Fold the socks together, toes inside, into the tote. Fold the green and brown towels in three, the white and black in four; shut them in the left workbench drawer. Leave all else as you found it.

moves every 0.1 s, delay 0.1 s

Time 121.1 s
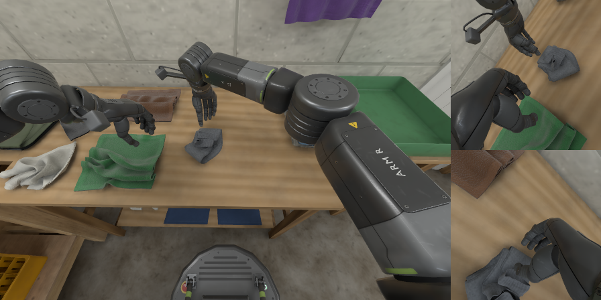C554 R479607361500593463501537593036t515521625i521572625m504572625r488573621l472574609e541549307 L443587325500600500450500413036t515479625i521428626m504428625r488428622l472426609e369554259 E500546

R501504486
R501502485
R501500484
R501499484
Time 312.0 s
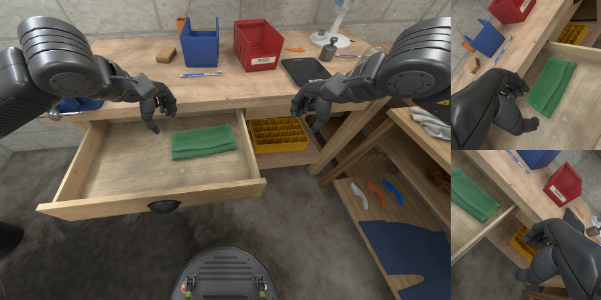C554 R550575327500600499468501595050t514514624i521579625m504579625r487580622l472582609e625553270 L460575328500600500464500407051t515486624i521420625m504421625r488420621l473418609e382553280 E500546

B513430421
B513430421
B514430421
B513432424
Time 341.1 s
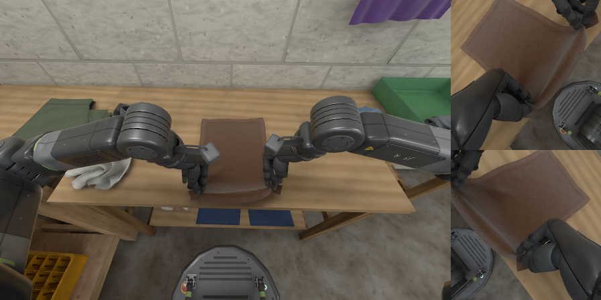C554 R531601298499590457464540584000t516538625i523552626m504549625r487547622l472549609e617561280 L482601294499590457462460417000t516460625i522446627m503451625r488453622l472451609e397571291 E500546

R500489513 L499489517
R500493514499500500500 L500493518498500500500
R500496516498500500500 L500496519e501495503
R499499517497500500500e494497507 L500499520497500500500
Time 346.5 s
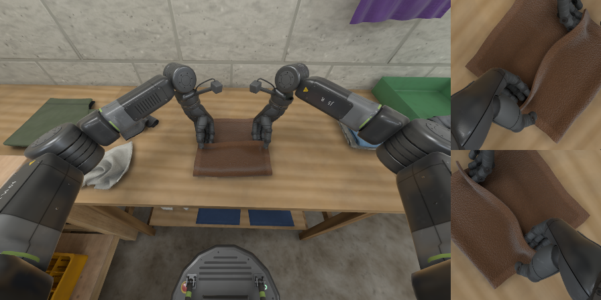C554 R531612339499575433464562570030t515524624i521570626m504569625r488570622l473572610e594565296 L483612339499574433462438431030t515476624i521431626m504430625r487430621l472428609e416571301 E500546

R499487521510500500500 L500487521511500500500
R500488521512500500500 L499488521512500500500
R500488520514500500500 L499488521514500499500
R500487520516500500500 L500488520516500499500
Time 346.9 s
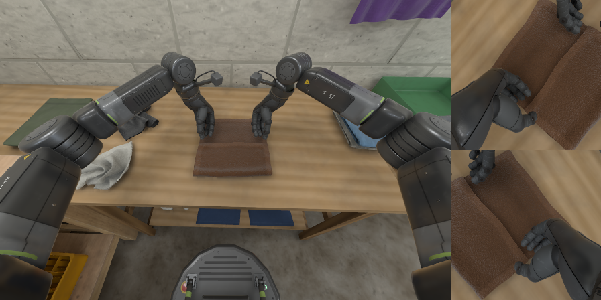C554 R531608347500582443464553577030t515524624i521570626m504569625r488570622l473572610e593562297 L483608347499583444462448424030t515476624i521431626m504430625r487430621l472428609e417567302 E500546

R500488520517500500500 L500488520517500500500
R500489520518500500500 L500489520518500500500
R500490520518500500500 L500489520518500500500
R500490520517500500500 L500490519517500500500
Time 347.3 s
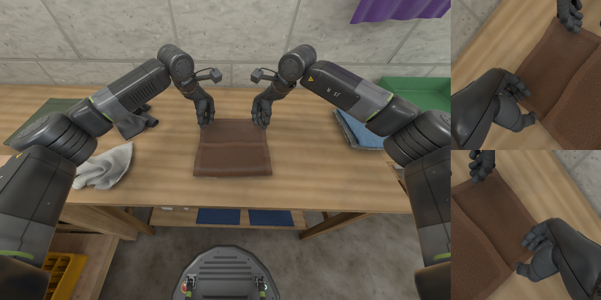C554 R531605356500593463464535586030t515524624i521570626m504569625r488570622l473572610e595560297 L483605356500593463461465414030t515476624i521431626m504430625r487430621l472428609e415565302 E500546

R500492516514500500500 L499492516514500500500
R500494511510500500500 L499495511510500500500
R499496505506500500500 L500497506
L501498502502500500500
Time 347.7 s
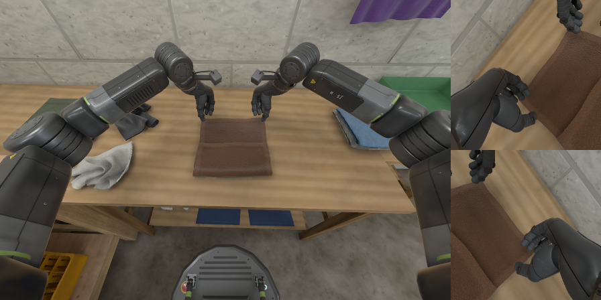C554 R531602363500598481464518591030t515524624i521569626m504569625r488570622l473572610e597560296 L483602364500598481461482409030t515476624i521431626m504430625r487430621l472428609e413565301 E500546

hold
R500499499
hold
R500500501 L500500500501500500500
R500502505502500500500 L500501504502500500500
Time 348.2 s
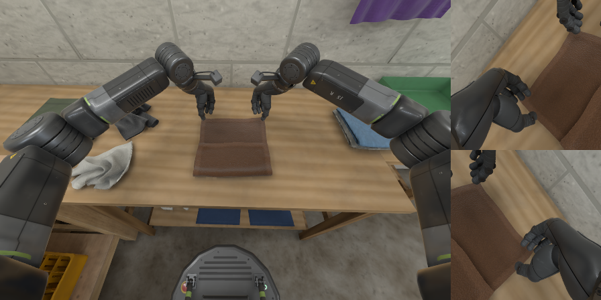C554 R531602364500599483464516592030t515524624i521569626m504569625r488570622l473572610e597560296 L483602365500598483461484409030t515476624i521431625m504430625r487430621l472428609e413565301 E500546

R499504510504500500500 L500504508504500500500
R499507514506500500500 L501506512506500500500
R499509515507500500500 L501509513507500499500
R500510514507500500500 L501510512508500499500
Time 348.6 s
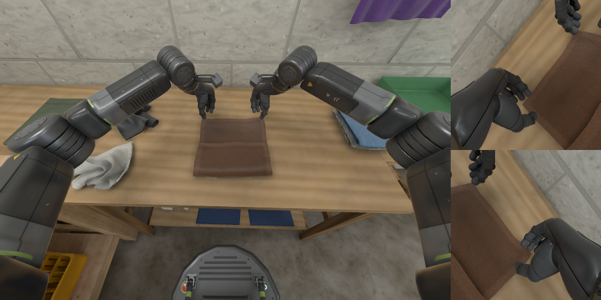C554 R531604368500599488464511592030t515524624i521569626m504569625r488570622l473572610e596561296 L484604368500599488461489408030t515476624i521431626m504430625r487430621l472428609e414566302 E500546

R500511512507500500500 L501511510508500500500
R499511509507500500500 L501511507508499500500
R499512505507500500500 L501512504506500500500e498506497
R500513501505500501500 L500513501505500499500e497506497
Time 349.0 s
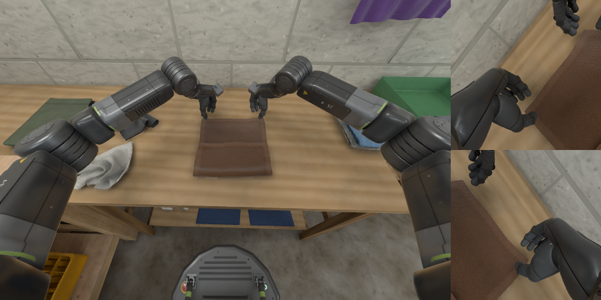C554 R531609374500600497464503593030t515524624i521569626m504569625r488570622l473572610e596563296 L484609373500600498462498408030t515476624i521431625m504430625r487430621l472428609e414569301 E500546

R500514499503500501500 L499513500
R500516499501500500500 L499516499
R500515499 L500515499
R500512499 L500512499
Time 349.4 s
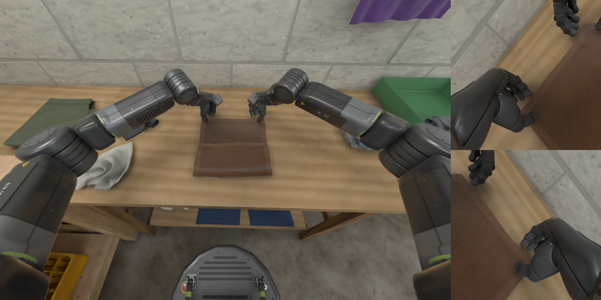C554 R531615374500600501463499593030t515524624i521569626m504569625r488570622l473572610e596567295 L484615373501600501461501408030t515476624i521431626m504430625r487430621l472428609e413572300 E500546

R500507499 L500507499
hold
hold
hold
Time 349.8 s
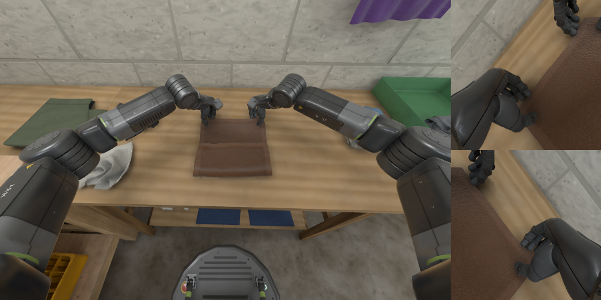C554 R531618374500600501463499593030t515524624i521569626m504569625r488570622l473572610e596568295 L484618373501600501461502408030t515476624i521431625m504430625r487430621l472428609e413574299 E500546

R500499499 L500499499
R500500499 L500500499
R500501499 L500501499
R500502499 L500502499
R500503499 L500502499
R500503499 L500502499
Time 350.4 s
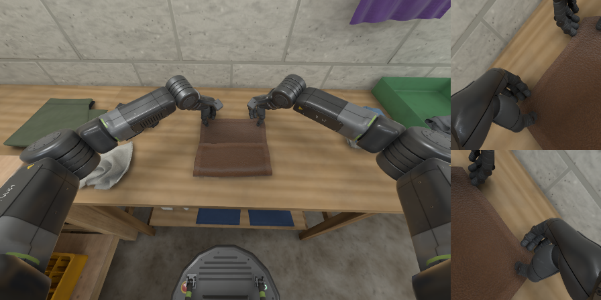C554 R531618374500600501463499593030t515524624i521569626m504569625r488570622l473572610e596569295 L484618373501600501461502408030t515476624i521431625m504430625r487430621l472428609e413574299 E500546

R500503499 L500503499
hold
R500503499500500500500
hold
Rt500501500m500501500 Lt501500501
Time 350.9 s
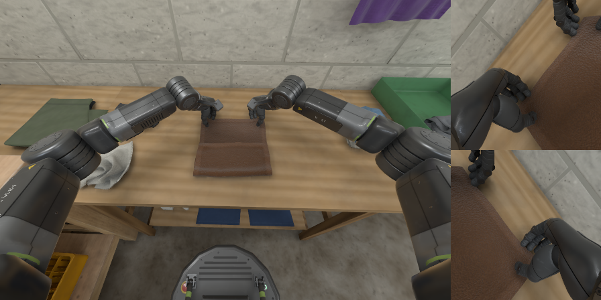C554 R531619375500600501463499593030t515524624i521569625m504569625r488570622l473572610e596569295 L484619374501600501461502408030t515476624i521431625m504430625r487430621l472428609e414574300 E500546

hold
Rt500505500i500495500m500495500r500495500l500496500 Lt501496500i500505500m500505500r500504500l501505500
Rm500495500 L499502499t500494500
R500503498i500494500r500495500l500495500 Li500506500r500504500l500505500
Rt500505500i500494500m500495500r500495500l500495500 L499502499t500494500i500506500m500505500r500504500l500505500
Rt500505500i500494500m500495500r500495500l500494500 Lt500494500i500506500m500505500r500504500l500505500
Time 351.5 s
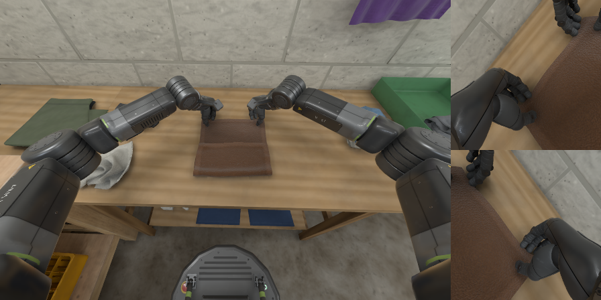C554 R531619375500600501463498593023t515527624i521565626m504565625r488565622l472568610e596569295 L484618374501600501461502408023t515473625i521435626m504435625r487434621l473433609e414574300 E500546

R500502499i500493499r500495500l500494500 Lt501494500i500506500m500505500r500504500l500505500
Rt501505500i500493499m500495500r500495500l500494500 L499502499t501494500i500507500m500505500r500504500l500505500
R501503499t501506500i500493500m500495500r500495500l500494500 Lt501493499i500507499m500505500r500504500l500505500
Rm500495500r500495500l500494500 Lt500493499i500508499m500506500r500504500l500506500
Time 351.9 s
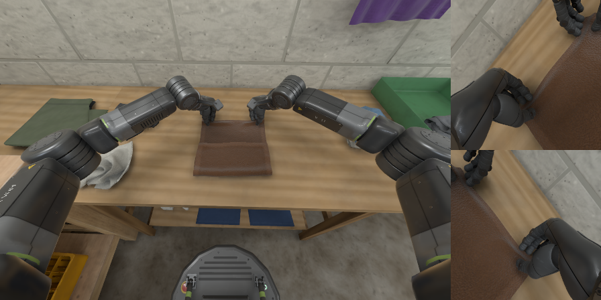C554 R531618374499600501463498593014t514530625i521559626m504560625r488559622l472561610e596569295 L484618374501600501461502408013t515468625i521441626m504440626r487438621l472439609e414574300 E500546

Rt500506500i499493500m500495500r500495500l500494499 L499502499t500493499i499508499m500506499r500504500l500506500
Rt500506500i499492499m500495500r500495500l500494499 L499501499m500506500r500504500l500506500
R501502498t500507500i500491498m500495500r500494500l500494500 Lt500495500i499507499m500506500r500505500l500506500
Rt500508499m500494500r500494500l500495500 Lt500499500i500507498m500506500r500505500l501505500
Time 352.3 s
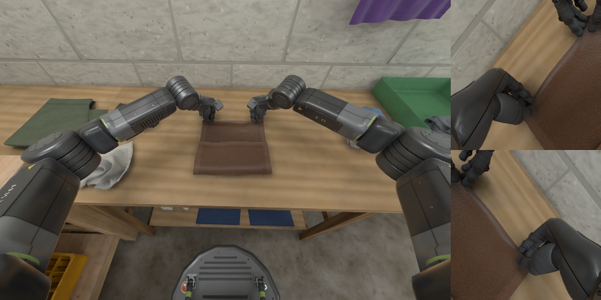C554 R531618375499600502463498593004t515535625i521554627m504554626r487553622l472554609e596569295 L484618374501600501461502408002t515463625i521447626m504445626r487443621l472446610e414574300 E500546

R501503499t500503499i500495499m500493500 Lt500497499i500504498r500505500
Rt500511496i499492497m500497498 L498503499t501485495i499510496m500506497r500507500
Rt502523492i498487495m501494496 Lt503474490i498514494m500508495
R501503498t503534486i497483492m501492494 Lt504467485i498518492m501509494
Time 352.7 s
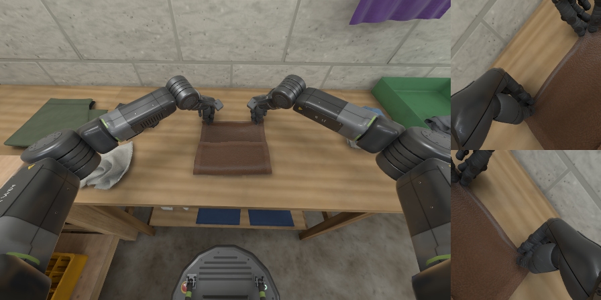C554 R531618375499600502463498593002t515534626i522551626m504551627r487547622l472549609e596569295 L484618374501600501461502408000t515464625i521450625m504449627r487450622l473451610e414574300 E500546

Rt504536484i497482492 L499502499
L499502499
L499502499
R501503498t503534485 L499502498
hold
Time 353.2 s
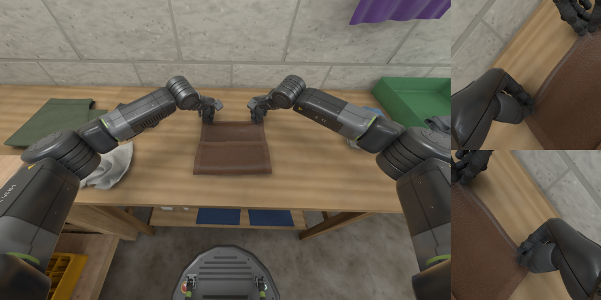C554 R531618374500600501463499593000t515537625i522552626m504551626r487547622l472549609e596569295 L484618374501600501461502408000t515463625i521449626m505450625r487453621l473451610e414574300 E500546

R501502497 L498503498
L498503497
R501503497
L498502497500500501500
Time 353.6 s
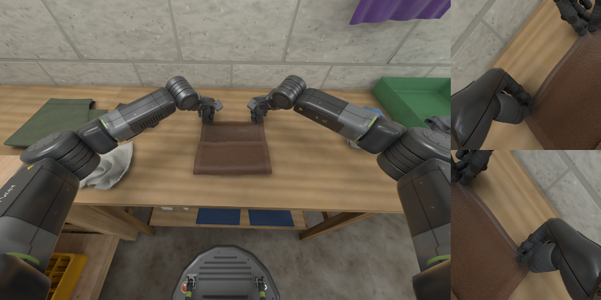C554 R531618374499600502463498593000t515537626i522552626m503552626r487547622l472549609e596569295 L484618373501600502461502408000t515463625i521449626m505450625r487453621l473451610e413574299 E500546

R501503497
R502503497 L498503497
hold
R502503497 L498503497
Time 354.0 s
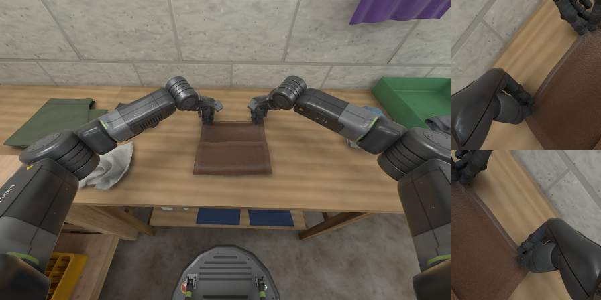C554 R531618373499600502463498593000t515537626i522552626m503552626r487547622l472549609e597569294 L484618373501600502461502408000t515463625i521449626m505450625r487453621l473451610e413574299 E500546

L498503497
R501504497
R501504497 L498503497
R502503496 L498503497
